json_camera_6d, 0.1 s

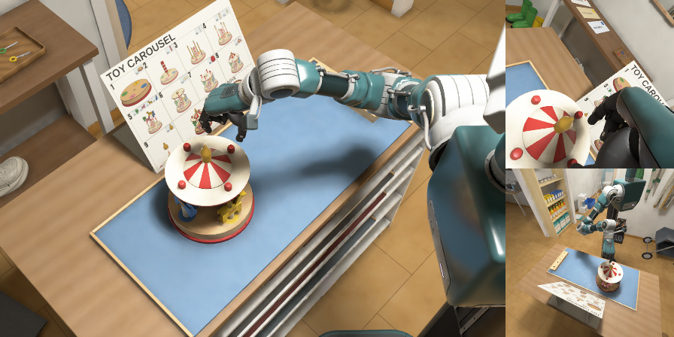R -61 -76 1132, -1 56 83, -95 -27 17, 35, tips 15 13 124, 15 82 126, 6 43 74, -10 40 66, -21 39 60. Base. Camera 1193, 1 -56 -83
{"arm": {"position": [-0.061, -0.076, 1.132], "rotation": [-0.319, 0.785, -0.530, -0.948, -0.272, 0.169], "gripper": 0.035, "thumb": [0.015, 0.013, 0.124], "index": [0.015, 0.082, 0.126], "middle": [0.006, 0.043, 0.074], "ring": [-0.010, 0.040, 0.066], "little": [-0.021, 0.039, 0.060]}, "base": [0.000, 0.000, 0.000]}

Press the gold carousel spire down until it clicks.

{"arm": {"position": [-0.030, -0.114, 1.137], "rotation": [-0.319, 0.785, -0.531, -0.948, -0.271, 0.168], "gripper": 0.047, "thumb": [0.015, 0.004, 0.124], "index": [0.015, 0.089, 0.126], "middle": [0.006, 0.043, 0.074], "ring": [-0.010, 0.040, 0.066], "little": [-0.021, 0.039, 0.060]}, "base": [0.000, 0.000, 0.000]}
